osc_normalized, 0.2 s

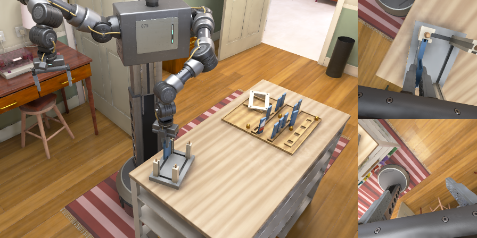R 344 -507 445, 0 0 -100, 0 -100 0, 110. L 500 -81 131, 1 0 -100, 67 74 0, 8. Base. Camera 1561 -447 1141, -74 30 -61, 35 94 3

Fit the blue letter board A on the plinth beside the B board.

[0.000, 0.000, 0.000, 0.000, 0.000, 0.000, -1.00, -0.004, 0.003, -0.091, 0.000, 0.000, 0.000, 1.00, 0.000, 0.000, 0.000]
